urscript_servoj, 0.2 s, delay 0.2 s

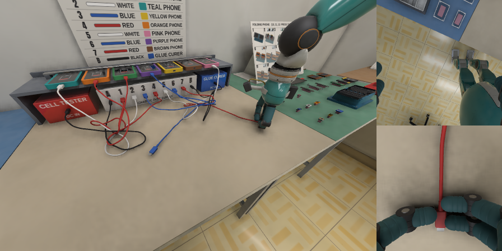R joints 18 105 -55 124 76 -45 103, 225 -460 -1, 0 0 -100, 39 -92 0, 5, tips 0 -11 128, 12 10 129, -12 13 130. L joints -4 145 30 86 -36 100 -70, 346 331 490, 0 0 -100, 0 -100 0, 126, tips 0 75 145, 12 -74 147, -12 -74 147. Torso joints 488. Base. Head -46 39. Camera 168 -61 257, 54 -56 -63, -72 -70 0
servoj([0.3074, 1.8369, -0.9592, 2.1707, 1.3351, -0.7902, 1.8024]) # right
rq_move(244) # right
set_thumb([0.000, -0.011, 0.128]) # right
set_index([0.012, 0.010, 0.129]) # right
set_middle([-0.012, 0.013, 0.130]) # right
servoj([-0.0697, 2.5361, 0.5160, 1.4962, -0.6230, 1.7519, -1.2137]) # left
rq_move(0) # left
set_thumb([0.000, 0.075, 0.145]) # left
set_index([0.012, -0.074, 0.147]) # left
set_middle([-0.012, -0.074, 0.147]) # left
set_torso([0.488])
set_base([0.000, 0.000, 0.0000])
set_head([-0.8005, 0.6823])

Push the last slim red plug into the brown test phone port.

servoj([0.3210, 1.9121, -0.9414, 2.2106, 1.4082, -0.7854, 1.7729]) # right
rq_move(255) # right
set_thumb([0.000, 0.004, 0.118]) # right
set_index([0.012, -0.002, 0.123]) # right
set_middle([-0.012, -0.002, 0.122]) # right
set_base([0.000, 0.000, 0.0001])
set_head([-0.7982, 0.6823])
